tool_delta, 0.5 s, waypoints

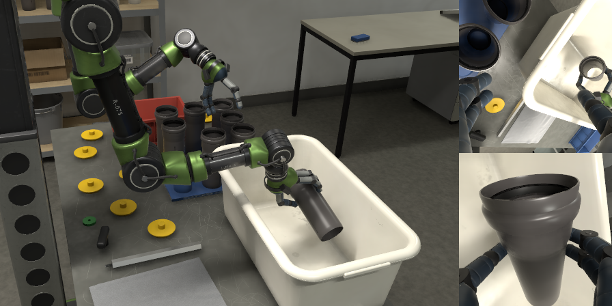R 249 849 1231, 68 65 35, 68 -73 4, 67, tips 0 -41 145, 12 43 147, -12 43 147. L 11 698 1482, 32 90 -29, 73 -43 -53, 106, tips 0 62 145, 12 -61 147, -12 -61 147. Base. Camera 1038, 2 50 86, 100 -4 0

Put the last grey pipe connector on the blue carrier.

R627502399488535519485t500528494i500475496m500476496 L460592488458496479500t500500500i500500499m500500500 B500500500
